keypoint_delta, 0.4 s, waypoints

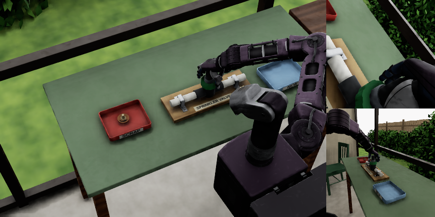R 145 1296 1172, 2 100 0, -72 1 69, 73, tips 13 -4 105, 18 81 105, 3 82 105, -11 82 102, -23 80 90. Base. Camera 1388, -1 78 63, 100 2 0

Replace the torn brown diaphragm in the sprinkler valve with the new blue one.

R501500502527500546470499455t500500500i500500500m500500500r501500499l500502499 B500500500
